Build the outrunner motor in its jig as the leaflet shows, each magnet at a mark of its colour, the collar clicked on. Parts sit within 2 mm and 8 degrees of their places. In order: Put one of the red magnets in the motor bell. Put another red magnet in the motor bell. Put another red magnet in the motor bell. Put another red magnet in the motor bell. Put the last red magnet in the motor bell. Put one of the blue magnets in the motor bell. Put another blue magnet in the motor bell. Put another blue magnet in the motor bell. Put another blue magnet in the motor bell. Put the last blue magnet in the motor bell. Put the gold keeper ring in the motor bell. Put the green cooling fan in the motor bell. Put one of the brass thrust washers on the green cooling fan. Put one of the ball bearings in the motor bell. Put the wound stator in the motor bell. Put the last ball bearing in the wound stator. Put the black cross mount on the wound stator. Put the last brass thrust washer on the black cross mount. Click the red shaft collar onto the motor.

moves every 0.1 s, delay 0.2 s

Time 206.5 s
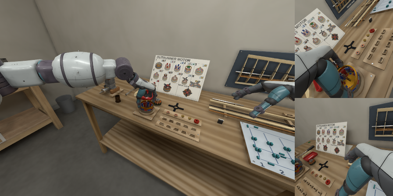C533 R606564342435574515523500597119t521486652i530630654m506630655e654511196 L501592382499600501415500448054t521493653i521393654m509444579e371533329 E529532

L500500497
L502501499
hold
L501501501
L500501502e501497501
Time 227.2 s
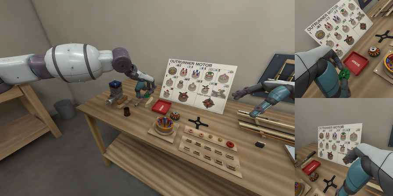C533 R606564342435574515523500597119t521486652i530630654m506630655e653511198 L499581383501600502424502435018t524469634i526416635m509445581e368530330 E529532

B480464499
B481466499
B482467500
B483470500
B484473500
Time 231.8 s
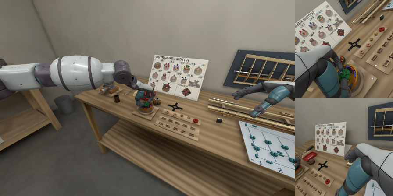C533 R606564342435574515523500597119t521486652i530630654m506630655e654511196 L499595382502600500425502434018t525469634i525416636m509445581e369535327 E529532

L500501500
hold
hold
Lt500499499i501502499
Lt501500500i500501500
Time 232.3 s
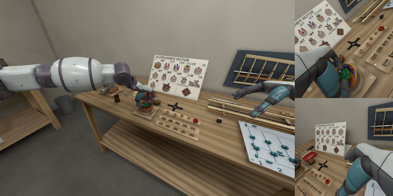C533 R606564342435574515523500597119t521486652i530630654m506630655e654511196 L499596382502600500425502434018t525469634i525416636m509445581e369536327 E529532

Lt500501500i500499500
hold
Lt500502500i500498500
Lt499504500i499495500m500501505
Lt499505500i499494500m500500507
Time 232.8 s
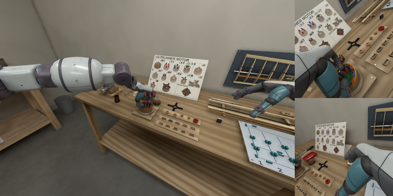C533 R606564342435574515523500597119t521486652i530630654m506630655e654511196 L499596382502600500425502434019t525470634i525415636m509445581e369536327 E529532

Lt499503499m500501509
Li500498499m500500507
hold
Lm500499503
hold
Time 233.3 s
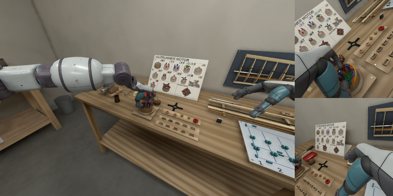C533 R606564342435574515523500597119t521486652i530630654m506630655e654511196 L499596382502600500425502434026t524474633i525410635m509446591e369536327 E529532

Lm500500501
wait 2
L500489500t500497500i500503500e500494500
L501477500t500495500i500505500e499492499
L507466498e505489502
L515463496i501505500e510487507
L531474493500502500500t500498500i501505500e521486515
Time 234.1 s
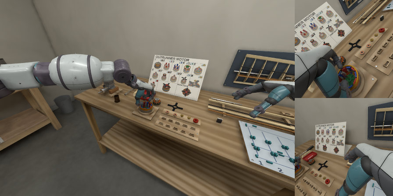C533 R606564342435574515523500597119t521486652i530630654m506630655e654511196 L499592382503600500425502434023t524472633i525412635m509446593e369534327 E529532

L545489490500504500500e534489523
L552498489500505500500t500498500e539490525
L552500489501505500500t500497500e541492524
L551500487501505500500t500499500i500501500e542492522
L550501487501505500500t500496499i500505499m500500497e543491520
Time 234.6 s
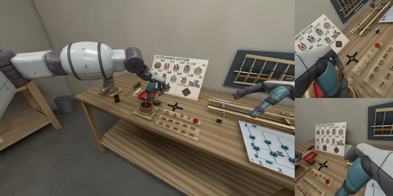C533 R606564342435574515523500597119t521486652i530630654m506630655e654511196 L517581378502600500422502438016t524468633i526418635m509446593e382527336 E529532

L550502488501505500500t500499500i500499500m499500500e543493518
Re501503499 L549506488501504499500m500500501e543497516
L541518490500503499500
L530528493
L515539496
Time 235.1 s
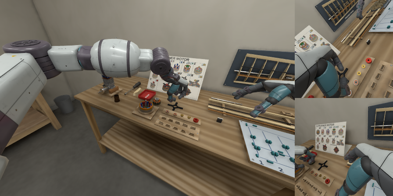C533 R606564342435574515523501597119t521486652i530630654m506630655e654511196 L544581371502600501417502445012t524465633i526419635m508446592e406523347 E529532

L505539499e508516504
Re499497500 L500532500e502511501
L499522499
L499511499
hold
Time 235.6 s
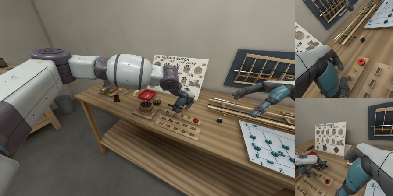C533 R606564342435574515523501597119t521486652i530630654m506630655e654511195 L553599369502600501416502446013t524465633i526418635m509446593e415530350 E529532

hold
hold
L500506501
L500512501
L500513500
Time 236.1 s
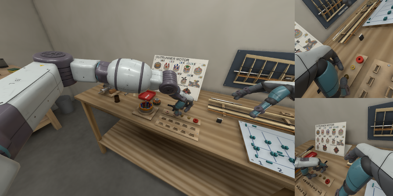C533 R606564342435574515523500597119t521486652i530630654m506630655e654511196 L553603369503600501416503446013t524465633i526418635m509446593e415532351 E529532

L500510500
L500506500
hold
hold
Lt500499500i500501500
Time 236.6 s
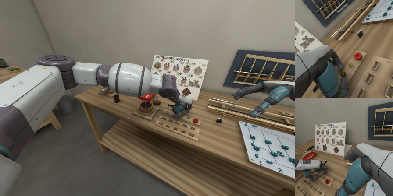C533 R606564342435574515523500597119t521486652i530630654m506630655e654511196 L553608370503600501416503446013t524465633i526418635m509446593e415535351 E529532

Lt500495500i500504500
hold
Li500504500
Li501504500
Li501504500
Lt500499500i501504500
Lt500497500i500504500
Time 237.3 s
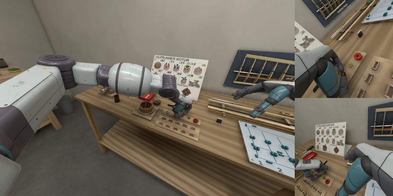C533 R606564342435574515523500597119t521486652i530630654m506630655e654511196 L553608370503600501416503446006t524460633i526423635m509446593e415535351 E529532

Lt500497500i500504500
Lt500500501i500501500
Lt500499499i500501499m500500499
Lt500498498i500502498m500501496
Li500502499
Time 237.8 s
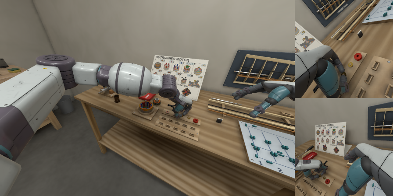C533 R606564342435574515523500597119t521486652i530630654m506630655e654511196 L553608370503600501416503446002t524459633i527427635m509446593e415535351 E529532

Lt500497499i500503499m500500496
L500500500m500500496
L500499500m500500496
L500499500m500500496
L500498500m500500496
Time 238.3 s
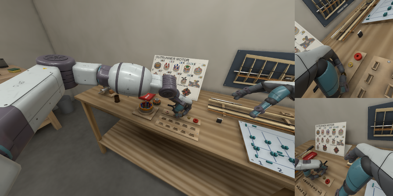C533 R606564342435574515523500597119t521486652i530630654m506630655e654511196 L553608370503600501416503446001t524458632i527428635m509446588e415535351 E529532

L500496500
L500488500t501497499m500499497
L500479500e501488499
L499466500e499481498
Re500500500 L495456501e494478496
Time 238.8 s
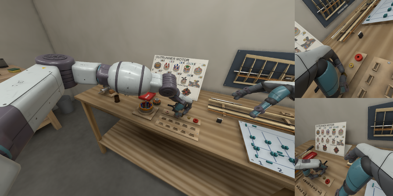C533 R606564342435574515523500597119t521486652i530630654m506630655e654511196 L553605370503600501416503446001t524458633i527428635m509446583e415534351 E529532

L483456504500501501500
L469462509
L456481511
L450492513e454502482
L448500513e454504480
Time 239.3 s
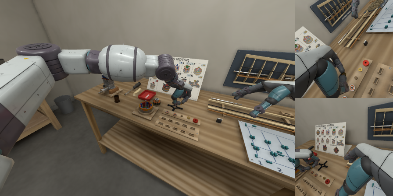C533 R606564342435574515523500597119t521486652i530630654m506630655e654511196 L545585371502600502415502447001t524458633i527428635m509445581e407525348 E529532

L448500513e454507478
L448500512e457509477
L449500513e459509476
L453500512e464509477
L459502510e471509480
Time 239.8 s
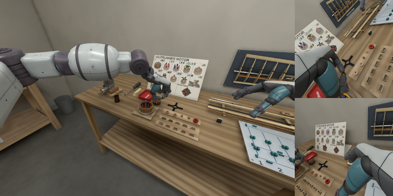C533 R606564342435574515523500597119t521486652i530630654m506630655e654511196 L518583378502600501415503447001t524458633i527428635m509445581e382528336 E529532

L472507507e481507486
L486510504e491503493
L495507502
L499502501
hold
